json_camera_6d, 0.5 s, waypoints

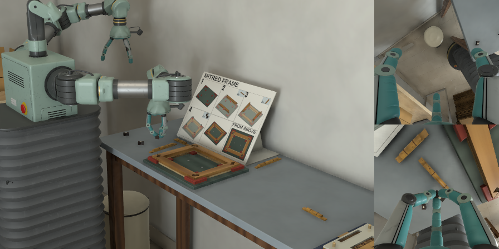R -112 37 2226, 0 94 33, -46 29 -84, 7, tips 0 -10 146, 11 6 146, -10 6 146. L -302 -307 2524, -1 95 32, 61 26 -75, 142, tips 0 82 147, 71 -41 147, -71 -41 147. Base. Camera 816, 1 -95 -32
{"right": {"position": [-0.112, 0.037, 2.226], "rotation": [0.887, 0.151, -0.436, -0.462, 0.293, -0.837], "gripper": 0.007, "thumb": [0.000, -0.010, 0.146], "index": [0.011, 0.006, 0.146], "middle": [-0.010, 0.006, 0.146]}, "left": {"position": [-0.302, -0.307, 2.524], "rotation": [0.790, -0.192, 0.582, 0.613, 0.257, -0.747], "gripper": 0.142, "thumb": [0.000, 0.082, 0.147], "index": [0.071, -0.041, 0.147], "middle": [-0.071, -0.041, 0.147]}, "base": [0.000, 0.000, 0.000]}

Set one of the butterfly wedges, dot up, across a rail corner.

{"right": {"position": [-0.108, 0.083, 2.095], "rotation": [0.991, 0.041, -0.126, -0.133, 0.317, -0.939], "gripper": 0.000, "thumb": [0.000, -0.006, 0.144], "index": [0.005, 0.003, 0.143], "middle": [-0.004, 0.003, 0.143]}, "left": {"position": [-0.301, -0.307, 2.523], "rotation": [0.790, -0.192, 0.582, 0.613, 0.258, -0.747], "gripper": 0.142, "thumb": [0.000, 0.082, 0.147], "index": [0.071, -0.041, 0.147], "middle": [-0.071, -0.041, 0.147]}, "base": [0.000, 0.000, 0.000]}
